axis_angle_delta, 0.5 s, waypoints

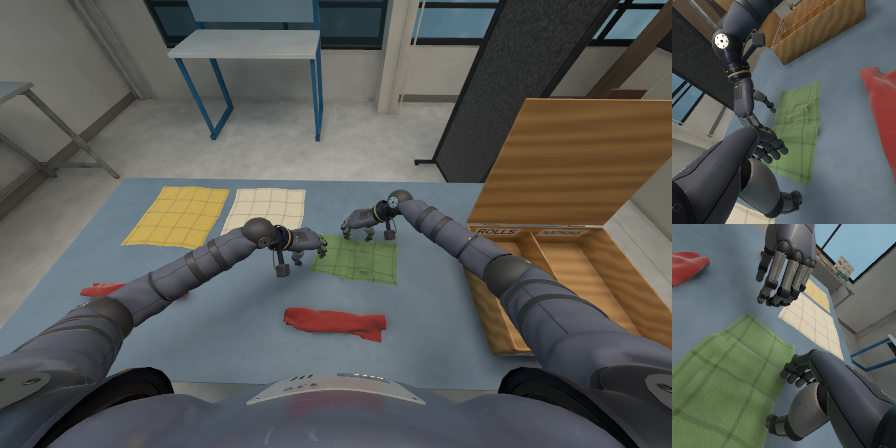R 550 -78 38, 0 0 -100, 19 98 0, 54, tips 15 12 125, 21 82 125, 4 81 125, -12 82 122, -27 84 109. L 443 79 87, 0 1 -100, -45 89 0, 54, tips 15 -12 124, 21 -81 125, 4 -82 125, -13 -82 122, -28 -84 109. Base. Head 0 54. Camera 123 0 715, 58 0 -81, 0 -100 0

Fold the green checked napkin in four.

right position: 0.0 0.0 0.0; gripper: 5.5; thumb: 0.0 -0.1 0.0; index: 0.0 0.0 0.0; middle: 0.0 0.0 0.0; ring: 0.0 0.0 0.0; little: 0.0 0.0 0.0
left position: 0.5 -11.8 -3.9; rotation: -0.01 0.01 -1.00 34.3; gripper: 5.5; thumb: 0.0 -0.1 0.0; index: 0.0 0.0 0.0; middle: 0.0 0.1 0.0; ring: 0.0 0.1 0.0; little: 0.0 0.0 0.0
base: 0.0 0.0 0.0
head: -0.1 0.0
